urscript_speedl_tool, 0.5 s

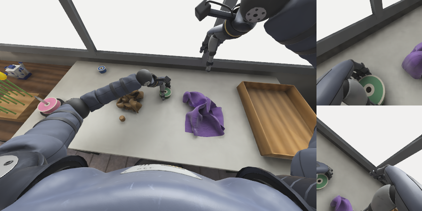R 185 253 373, 0 100 0, 6 0 100, 96, tips 15 -12 123, 21 106 124, 4 106 125, -13 107 122, -28 104 102. L 51 513 421, 32 94 -13, -38 0 -93, 76, tips 15 9 124, 21 -81 125, 4 -82 125, -12 -84 122, -28 -81 109. Base. Head 3 58. Camera 534, 0 85 53, 100 0 0

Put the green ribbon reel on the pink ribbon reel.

speedl(in_tool([0.000, 0.000, 0.000, 0.00, 0.00, 0.00]), a=5) # right
rq_move(0) # right
set_thumb([0.000, 0.000, 0.000]) # right
set_index([0.000, 0.000, 0.000]) # right
set_middle([0.000, 0.000, 0.000]) # right
set_ring([0.000, 0.000, 0.000]) # right
set_little([0.000, 0.000, 0.000]) # right
speedl(in_tool([0.000, 0.000, 0.000, 0.00, 0.00, 0.00]), a=5) # left
rq_move(105) # left
set_thumb([0.002, -0.053, 0.008]) # left
set_index([0.000, 0.022, -0.002]) # left
set_middle([0.000, 0.010, -0.002]) # left
set_ring([0.000, 0.011, 0.000]) # left
set_little([0.000, 0.003, 0.000]) # left
set_base([0.000, 0.000, 0.000])
set_head([0.00, 0.00])
